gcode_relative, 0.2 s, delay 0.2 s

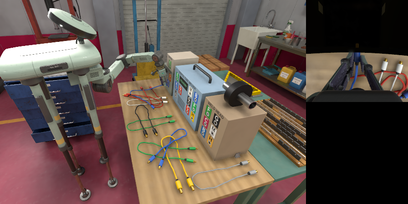R 710 -74 898, 25 -6 -97, -25 -97 0, 17. Base. Camera 18 -1070 1549, 42 71 -57, 86 -50 0

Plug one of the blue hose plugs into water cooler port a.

G91 G1 X-2.7 Y1.0 Z0.4 A0.1 B0.5 C0.1 S0.0
